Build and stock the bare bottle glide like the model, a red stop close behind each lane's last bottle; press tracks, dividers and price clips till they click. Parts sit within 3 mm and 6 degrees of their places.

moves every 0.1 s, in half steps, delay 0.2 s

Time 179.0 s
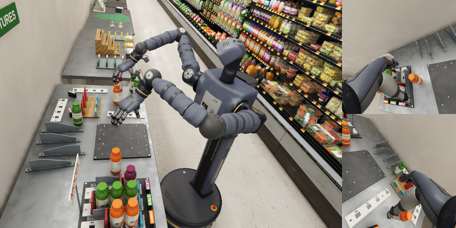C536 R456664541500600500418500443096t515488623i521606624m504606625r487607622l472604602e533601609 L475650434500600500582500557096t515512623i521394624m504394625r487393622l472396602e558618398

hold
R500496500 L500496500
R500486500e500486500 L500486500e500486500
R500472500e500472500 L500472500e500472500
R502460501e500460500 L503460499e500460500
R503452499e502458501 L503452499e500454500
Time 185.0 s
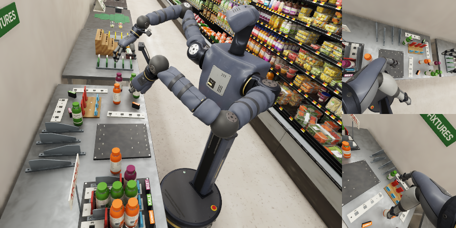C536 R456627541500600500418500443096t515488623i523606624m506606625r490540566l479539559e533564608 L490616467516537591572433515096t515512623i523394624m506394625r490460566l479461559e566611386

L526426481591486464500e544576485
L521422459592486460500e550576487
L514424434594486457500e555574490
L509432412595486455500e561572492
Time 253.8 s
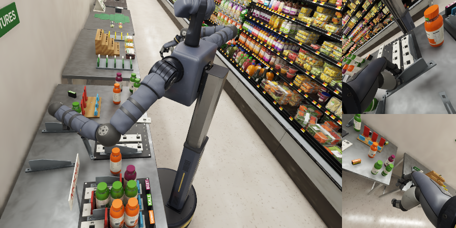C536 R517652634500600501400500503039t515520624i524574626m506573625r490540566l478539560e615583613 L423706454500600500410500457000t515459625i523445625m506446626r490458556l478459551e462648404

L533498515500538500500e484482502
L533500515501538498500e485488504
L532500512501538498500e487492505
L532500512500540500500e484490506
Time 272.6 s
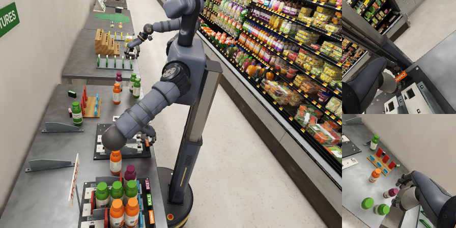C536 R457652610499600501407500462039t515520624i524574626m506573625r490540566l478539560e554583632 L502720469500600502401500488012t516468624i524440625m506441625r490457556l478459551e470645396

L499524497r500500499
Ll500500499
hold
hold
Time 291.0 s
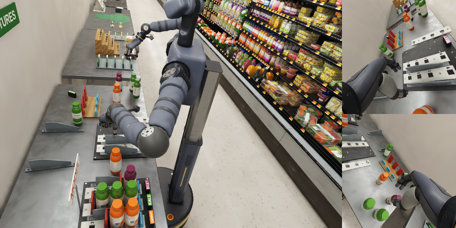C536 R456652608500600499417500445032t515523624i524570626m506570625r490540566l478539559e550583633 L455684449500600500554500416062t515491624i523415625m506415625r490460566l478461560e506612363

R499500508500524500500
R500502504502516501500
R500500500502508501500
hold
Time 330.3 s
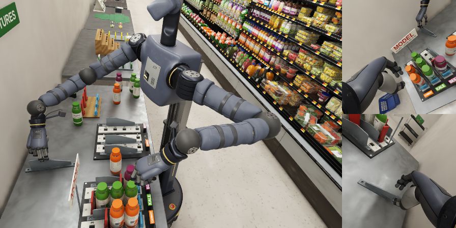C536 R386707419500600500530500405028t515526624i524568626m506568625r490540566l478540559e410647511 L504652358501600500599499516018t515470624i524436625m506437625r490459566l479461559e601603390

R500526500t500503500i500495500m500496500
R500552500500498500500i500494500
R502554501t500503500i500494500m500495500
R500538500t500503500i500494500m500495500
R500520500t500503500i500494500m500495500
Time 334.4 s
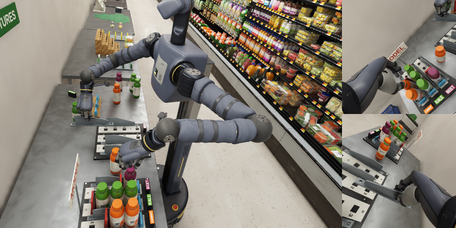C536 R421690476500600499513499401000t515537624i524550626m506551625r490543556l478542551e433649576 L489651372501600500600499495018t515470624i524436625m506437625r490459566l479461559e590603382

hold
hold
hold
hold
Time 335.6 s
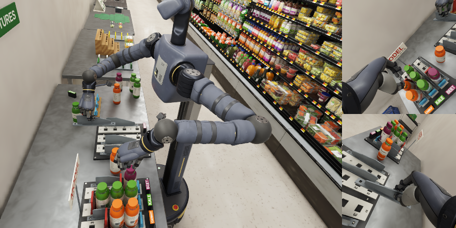C536 R426691478500600500515500401000t515537624i524550626m506551625r490543556l478542551e434649579 L489652371501600500600499495018t515470624i524436625m506437625r490459566l479461559e590603383

R598534540500496500500
R596544536500496500500
R585552531501496498500
R569554527501496498500
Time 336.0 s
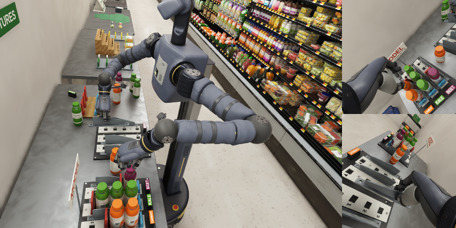C536 R446698486500600499517500402000t515537624i524550626m506551625r490543556l478542551e442653589 L489652371501600500600499495018t515470624i524436625m506437625r490459566l479461559e590603383

R544548515500496500500
R523536508
R507522503
hold
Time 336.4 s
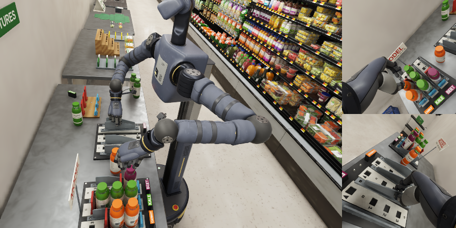C536 R457708490500600500520500402000t515537624i524550626m506551625r490543556l478542551e448656592 L489652371501600500600499495018t515470624i524436625m506437625r490459566l479461559e590603383

R500502500
hold
hold
R501500498498504499500
R502502496496508498500
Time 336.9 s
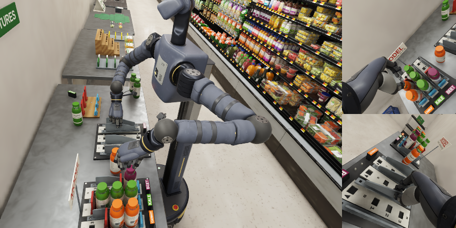C536 R457709490500600500520500402000t515537624i524550626m506551625r490543556l478542551e449657592 L489652371501600500600499495018t515470624i524436625m506437625r490459566l479461559e590603383

R502502496496508500500
R502502496496508500500
R499508497496506500500
R501514498
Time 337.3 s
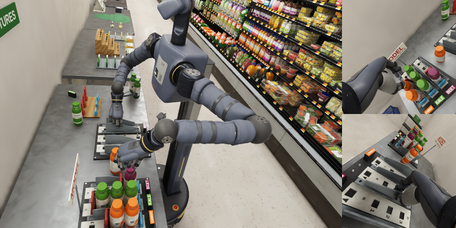C536 R457709489500600497514497401000t515537624i524550626m506551625r490543556l478542551e451658593 L489652371501600500600499495018t515470624i524436625m506437625r490459566l479461559e590603383

R500514500
R500514500
R499512502502500501500
R500508500504500500500
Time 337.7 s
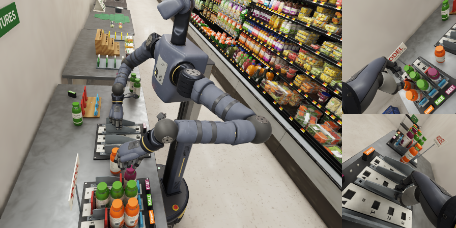C536 R457712489500600496513496401000t515537624i524550626m506551625r490543556l478542551e452659593 L489652371501600500600499495018t515470624i524436625m506437625r490459566l479461559e590603383

R502506501506500501500
R499504502506500501500
R499502502
R499500502502500501500
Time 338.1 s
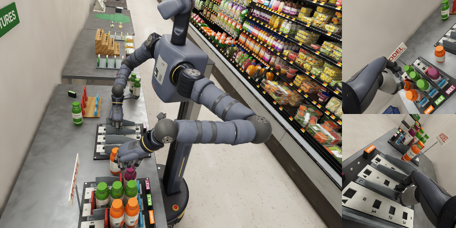C536 R457714489500600499513499401000t515537624i524550626m506551625r490543556l478542551e452659592 L489652371501600500600499495018t515470624i524436625m506437625r490459566l479461559e590603383

hold
hold
R500508500t504522491i496489495m499489493
R500514500t506536481i494482491m498482488l500500501
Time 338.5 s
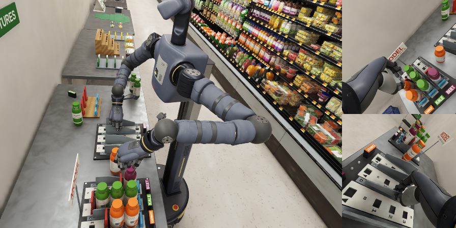C536 R457714489499600500513500401000t515537624i524550626m506551625r490543556l478542551e452659592 L489652371501600500600499495018t515470624i524436625m506437625r490459566l479461559e590603383

R501520503t508544473i492477488m497479485
R500524504t508544472
R500524504t507544473i492476487m497479487l501500499
R499524506
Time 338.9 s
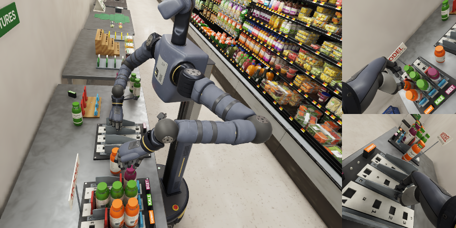C536 R457715488499600499513499401000t515538623i524549625m506551624r490543556l478542552e452660592 L489651371501600500600499495018t515470624i524436625m506437625r490459566l479461559e590603383

hold
hold
R498530510t508544471i491475486m497479486
R497536512
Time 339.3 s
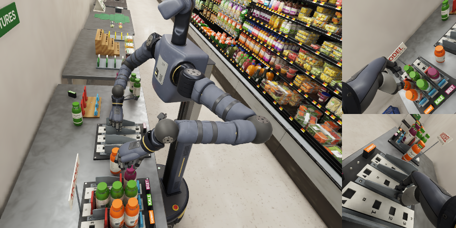C536 R457715488499600499513499401000t515538623i524549625m507551624r490543556l478542551e452660591 L489652371501600500600499495018t515470624i524436625m506437625r490459566l479461559e590603383

R499540513504502500500t508545470m497478485
R498544514
R497544512
R497544512
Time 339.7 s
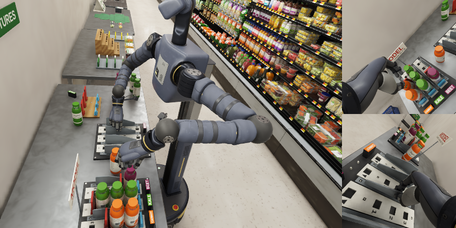C536 R457715489498600498512498401000t514538623i524549625m506550624r490543556l478542551e453660592 L490651372501600500600499495018t515470624i524436625m506437625r490459566l479461559e590603383

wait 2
Rt503526489i495487494m499489494
R497542512t500499500i500499500m500499500
Rt500499500i499502500m500501500
R497528512505500498500t501498499i498503500m502502500
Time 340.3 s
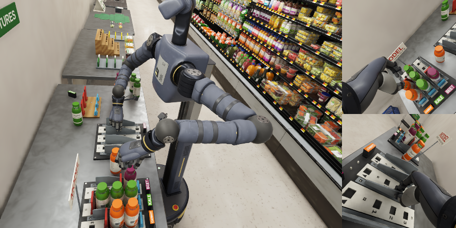C536 R457715489499600498512499401000t514537623i526548625m504550623r490543556l478542551e453660592 L490652372501600500600499495018t515470624i524436625m506437625r490459566l479461559e590603383

R498486510t501497500i499503500m501503500
R493456515t501493500i500511499m501509500r500498503l500499501
R472436527499504502500t500485501i499524498m501518499r500498504l500499503
R452434544500508504500t500484501i498527496m501523499r500498507l501498506
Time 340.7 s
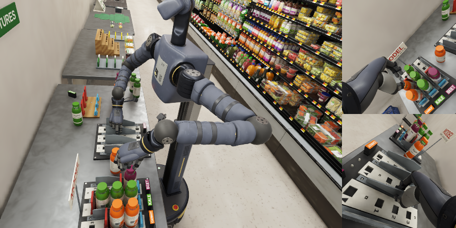C536 R457716490499600501512501401006t515534623i525554627m506556625r490543556l478542551e452659593 L489652371501600500600499495018t515470624i524436625m506437625r490459566l479461559e590604383

R433444557500508504500t500490501i498525494m500519498l501498505
R420456567500506504500i498511498m500509498l500499502
R415462572500506504500i500497501m499499500r500500502l500500502
R417468572501506503500i501490503m500493501r500500502l500500502
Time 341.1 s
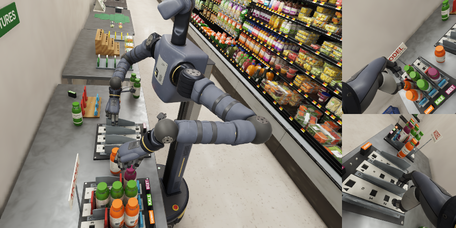C536 R446704499497600501508501400050t515518624i523584622m507582624r490541563l479539556e449647603 L489652371501600500600499495018t515470624i524436625m506437625r490459566l479461559e590603383

R417472572501506503500m500492502r500500502
R417476572500508504500r500500502l500500502
R417482572500510504500i500498501
R418488575500510504500
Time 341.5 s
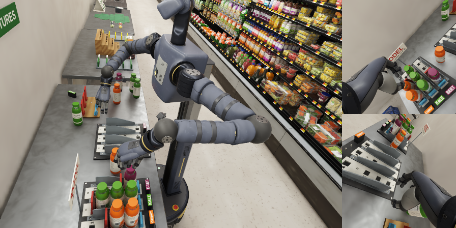C536 R428697515494600501503502400043t515518624i524576625m507576625r490541565l479539558e450632614 L489652371501600500600499495018t515470624i524436625m506437625r490459566l479461559e590603383

R417492577500512504500
R417496577500514504500
R419500578500514504500
R419502578502514505500
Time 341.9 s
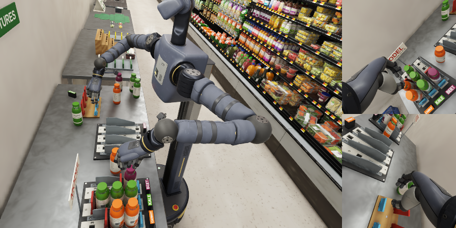C536 R410694531491600502495501400042t515518624i524575626m507575626r490541566l478539559e453623619 L489652371501600500600499495018t515470624i524436625m506437625r490459566l479461559e590603383

R419506578503514503500
R419512578503514503500
R418516575502512505500
R419522573502510505500
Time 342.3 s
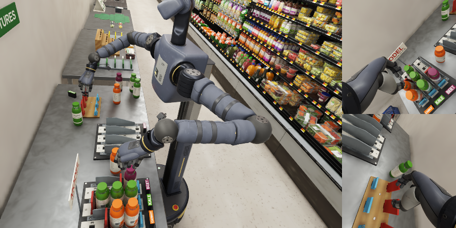C536 R393695547489599504484502401042t515518624i524575626m507575626r490541566l478539559e454621620 L489652371501600500600499495018t515470624i524436625m506437625r490459566l479461559e590603383

R419528573500508504500e480524480
R420532571501508503500
R419538569503508503500
R422544566502508505500
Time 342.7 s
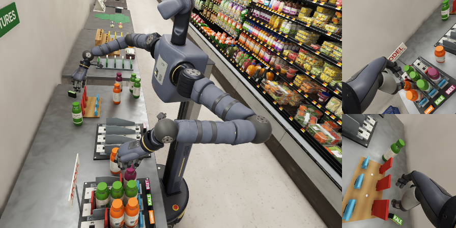C536 R375700563486599505477502403042t515518624i524575626m507575626r490541566l478539559e451626616 L489652371501600500600499495018t515470624i524436625m506437625r490459566l479461559e590603383

R431552561502508505500
R442554551503508503500
R464550532503508503500
R482536516503506503500
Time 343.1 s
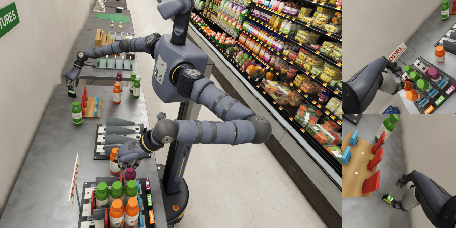C536 R360710577484599506472502404042t515518624i524575626m507575626r490541566l478539559e443636605 L489652371501600500600499495018t515470624i524436625m506437625r490459566l479461559e590603383

R492522507503504503500
hold
hold
R500502500
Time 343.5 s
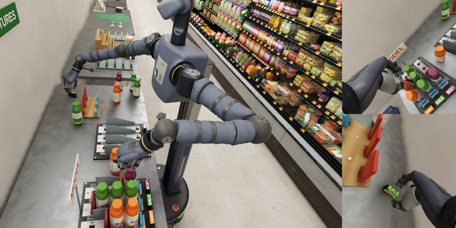C536 R356717580483598508468502405042t515518624i524575626m507575626r490541566l478539559e441640601 L489652371501600500600499495018t515470624i524436625m506437625r490459566l479461559e590603383

R500502500
hold
R500498500
R502492495499500502500
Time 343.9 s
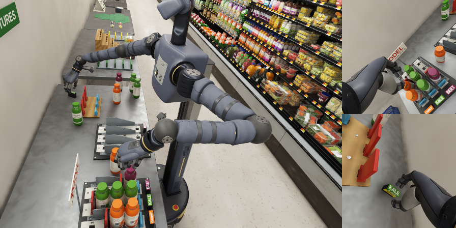C536 R356717580482598508468502405042t515518624i524575626m507575626r490541566l478539559e441640601 L489652371501600500600499495018t515470624i524436625m506437625r490459566l479461559e590603383

R503486488497498503500
R504490491497498503500
R502496496
hold
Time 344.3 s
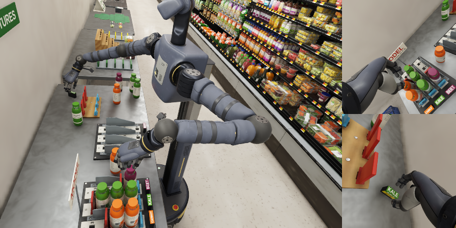C536 R356715578481598507469500405042t515518624i524575626m507575626r490541566l478539559e443639603 L489652371501600500600499495018t515470624i524436625m506437625r490459566l479461559e590603383

hold
R500520500t500504500i500495500m500495500
R500540500t500505500i500494500m500494500
R501542498i500494500m500494500
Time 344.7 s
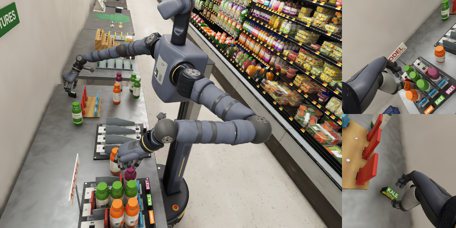C536 R356716579480598507469500405040t515519624i524574626m507574626r490541566l478539559e443640602 L489652371501600500600499495018t515470624i524436625m506437625r490459566l479461559e590603383

R500528500t500505500i500494500m500494500
R500514500t500505500i500494500m500494500
Ri500494500m500494500
Rt500505500i500494500m500494500
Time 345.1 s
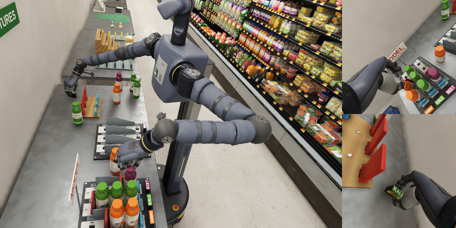C536 R356723578481598507469500405026t515525625i524566626m507566626r490541566l478539559e441643598 L489652371501600500600499495018t515470624i524436625m506437625r490459566l479461559e590603383

Rt500505500i500494500m500494500
Rt500505500i500493500m500494500
Rt500501500i500493500m500494500
Rt501507498i499497498m499497498r500500499
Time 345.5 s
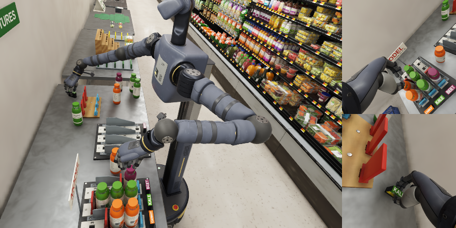C536 R356723578480598507469500405016t515529625i524559626m507560626r490541566l478539559e441643598 L489652371501600500600499495018t515470624i524436625m506437625r490459566l479461559e590603383

Rt501514496i498496497m499496497r500500497l501500498
Rt502520494i498495497m499495496
Rt502518495i499493498m500494497r500500497l501500497
R500496500i499491497m500492497r500500497
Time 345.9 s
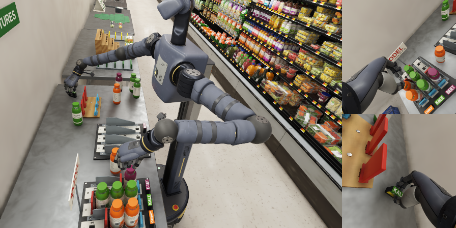C536 R356723578481598507469500405014t515530624i524559625m506559625r490541564l479539558e441643598 L489652371501600500600499495018t515470624i524436625m506437625r490459566l479461559e590603383

R500476500499502502500r500500497l501500498
R503450499499506502500r500500497l500500498e513468543
R512428488500516500500
R524418471500524500500m499492496r500500497l500500498
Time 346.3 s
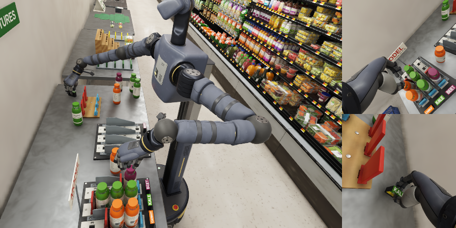C536 R356718578480598507467500406013t515531624i524559626m507559626r490540561l479539555e443640602 L489652371501600500600499495018t515470624i524436625m506437625r490459566l479461559e590603383

R538420454500524500500
R547424440500522500500r500501497l500501498
R553432432498520499500
R553438430498518499500
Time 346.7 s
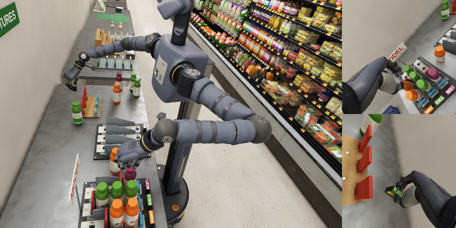C536 R363701570481598511452501412013t515531624i524558625m506559625r490540558l479540553e450626616 L489652371501600500600499495018t515470624i524436625m506437625r490459566l479461559e590603383

R555446426498518499500r499501499l500501499
R554452423498518499500
R555462417498522499500
R554470414498524499500r500502499l500501499
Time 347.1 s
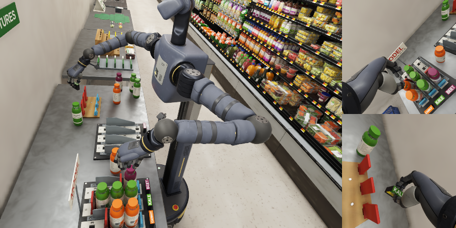C536 R375689554483598513441500419013t515531624i524558625m506559625r490542556l478541552e453619620 L489652371501600500600499495018t515470624i524436625m506437625r490459566l479461559e590603383

R553480412498526499500
R548486412500528500500
R541492422500526500500
R532498438500522500500
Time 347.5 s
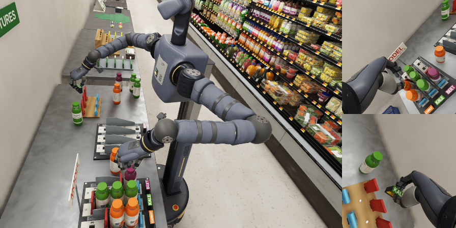C536 R386684536485598515427500432013t515531624i524558625m506559625r490543556l478542551e449626615 L489652371501600500600499495018t515470624i524436625m506437625r490459566l479461559e590603383

R518500464e483522475
hold
hold
R502502501498500499500
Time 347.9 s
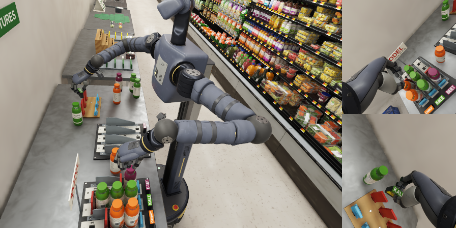C536 R391684528487598517420500439013t515531624i524558625m506559625r490543556l478542551e446631610 L489652371501600500600499495018t515470624i524436625m506437625r490459566l479461559e590603383

hold
R500500500
hold
B494500503
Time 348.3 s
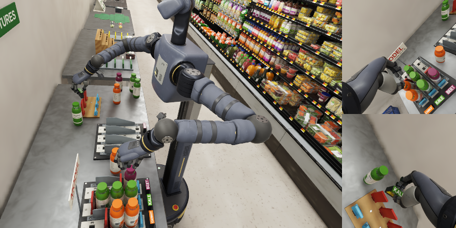C536 R391684528487598516420499439013t515531624i524558625m506559625r490543556l478542551e446631610 L489652371501600500600499495018t515470624i524436625m506437625r490459566l479461559e590603383

B484500507
B471500516
B459499526
R511492500 L514496502 B449498534
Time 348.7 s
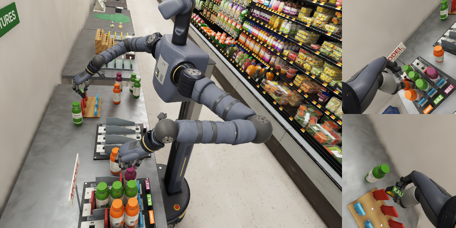C536 R395685530488598516420500439013t515531624i524558625m506559625r490543556l478542551e452631612 L493652373502600500600498495018t515470624i524436625m506437625r490459566l479461559e596603385

B442497536
B437496536
B435496535
B435496532
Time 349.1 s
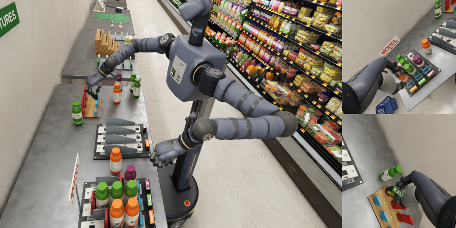C536 R417684527486598515426500433013t515531624i524558625m506559625r490543556l478542551e465632614 L528652379501600500600499504018t515470624i524436625m506437625r490459566l479461559e628603400

B439496529
R499500502 B445497526
L498500499 B453497520
B463497514
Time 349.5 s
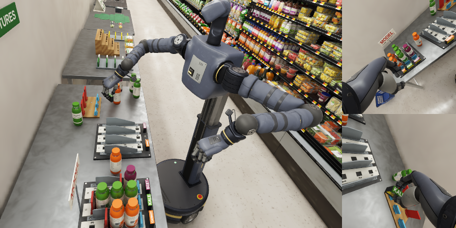C536 R440684527484598514432499426013t515531624i524558625m506559625r490543556l478542551e479632617 L564651390501600500599499513018t515470624i524436625m506437625r490459566l479461559e661603419

R494504499 L490502498 B476498508
L490502498 B489498500
hold
hold
